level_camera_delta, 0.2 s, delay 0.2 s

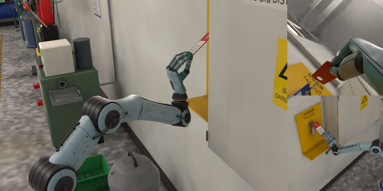R 162 418 1404, 64 -69 35, -75 -66 6, 0, tips 18 48 147, 25 62 150, 5 61 149, -15 58 145, -33 60 130. Camera 693, -2 39 92, 100 6 0

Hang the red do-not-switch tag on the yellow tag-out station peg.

R520517505500500500501t501521492i498484493m500495498r501496498l500500500
